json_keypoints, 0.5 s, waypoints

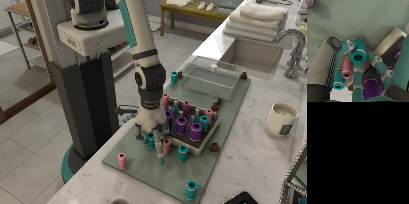R 548 -112 58, -1 0 -100, 15 99 0, 25, tips 0 -19 147, 112 -36 130, 13 18 147, -12 16 147, -112 -36 130. Base. Camera 970 -501 672, -57 54 -62, 69 73 0
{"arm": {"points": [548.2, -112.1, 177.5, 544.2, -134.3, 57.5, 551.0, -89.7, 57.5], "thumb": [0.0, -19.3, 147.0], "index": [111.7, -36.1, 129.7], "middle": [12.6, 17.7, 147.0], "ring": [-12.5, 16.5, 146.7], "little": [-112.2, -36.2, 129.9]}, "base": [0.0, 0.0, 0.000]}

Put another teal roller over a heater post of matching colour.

{"arm": {"points": [541.9, -103.9, 241.6, 538.7, -118.1, 121.6, 545.3, -89.6, 121.6], "thumb": [0.0, -3.5, 137.8], "index": [100.5, -32.5, 138.8], "middle": [3.7, 4.7, 139.3], "ring": [-4.1, 5.2, 139.4], "little": [-100.7, -32.3, 139.7]}, "base": [0.1, 0.0, 0.000]}
